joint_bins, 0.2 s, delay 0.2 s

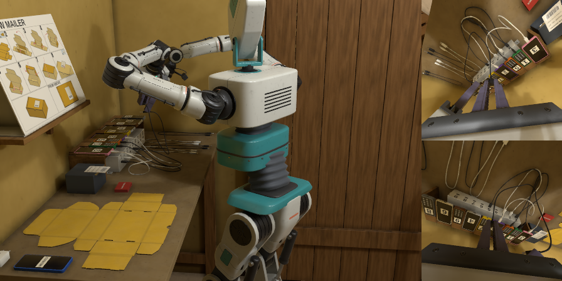R joints 121 10 -114 80 118 -52 12, 556 72 216, 30 37 -88, -78 63 0, 8. L joints 125 48 -97 120 89 -80 66, 483 157 278, 55 -8 -83, 14 99 0, 15. Torso joints 359. Base. Camera -966 1360 703, 64 -71 -31, -75 -66 -2

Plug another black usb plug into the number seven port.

120 115 117 121 117 139 153 0 129 119 121 110 124 108 160 0 128 128 128 128
